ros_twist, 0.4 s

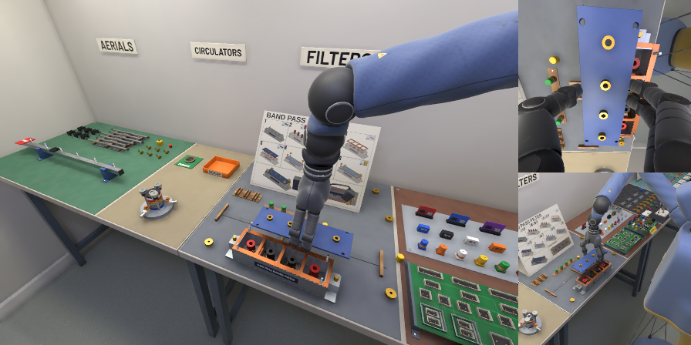R 568 40 113, 0 1 -100, -99 11 0, 73, tips 0 -48 176, 15 48 178, -15 48 178. Camera 140 25 577, 78 27 -57, 32 -95 0

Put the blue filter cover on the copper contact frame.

twist: {linear: {x: -0.031, y: 0.069, z: -0.034}, angular: {x: 0.00, y: 0.00, z: -0.01}}
gripper: {position: 0.058}
thumb: {thumb_x: 0.000, thumb_y: 0.000, thumb_z: 0.000}
index: {index_x: 0.000, index_y: 0.000, index_z: 0.000}
middle: {middle_x: 0.000, middle_y: 0.000, middle_z: 0.000}
